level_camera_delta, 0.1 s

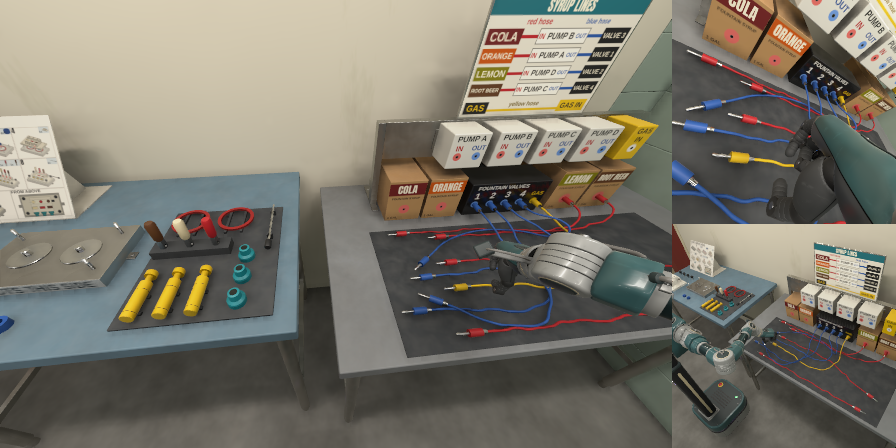R 357 459 339, 3 100 6, 32 -7 94, 17, tips 17 25 107, 17 69 108, 6 44 74, -10 40 66, -22 39 60. Base. Head -6 41. Camera 564, 0 66 75, 100 0 0

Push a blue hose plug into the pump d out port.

R456516488503505518501t500499500i501500500m500500500r500500500l500500500 B500500500 E500500
